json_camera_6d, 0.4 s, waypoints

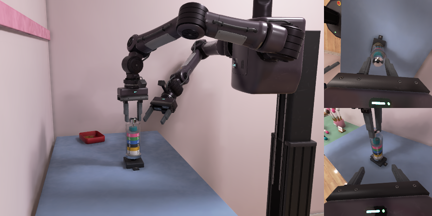R -34 51 1338, -45 69 -57, -84 -10 53, 80. L -114 40 1210, -1 98 18, -91 7 -41, 40. Base. Camera 452, 1 -98 -18
{"right": {"position": [-0.034, 0.051, 1.338], "rotation": [-0.306, -0.717, -0.626, -0.841, -0.104, 0.531], "gripper": 0.080}, "left": {"position": [-0.114, 0.040, 1.210], "rotation": [0.413, 0.167, -0.895, -0.911, 0.069, -0.407], "gripper": 0.040}, "base": [0.000, 0.000, 0.000]}

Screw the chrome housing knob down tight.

{"right": {"position": [-0.034, 0.051, 1.338], "rotation": [-0.306, -0.718, -0.625, -0.841, -0.104, 0.531], "gripper": 0.080}, "left": {"position": [-0.114, 0.040, 1.210], "rotation": [0.965, 0.048, -0.258, -0.262, 0.174, -0.949], "gripper": 0.040}, "base": [0.000, 0.000, 0.000]}
